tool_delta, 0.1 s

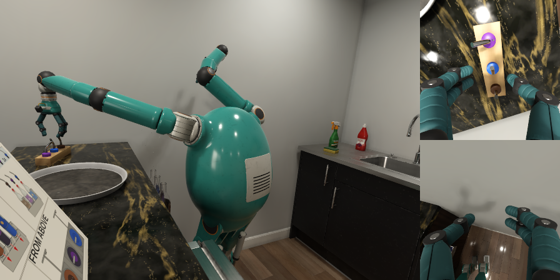R -53 -16 1625, -47 73 49, 73 1 68, 50, tips 0 -34 146, 12 33 147, -12 33 147. L -693 252 1097, 0 100 1, -100 0 7, 56, tips 0 37 145, 12 -36 147, -12 -36 146. Base. Camera 1373, 1 22 98, 100 -5 0

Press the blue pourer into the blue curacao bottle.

R500500499500500500501t500500500i500500500m500500500 L493505505499500500501t500500500i500500500m500499501 B500500500
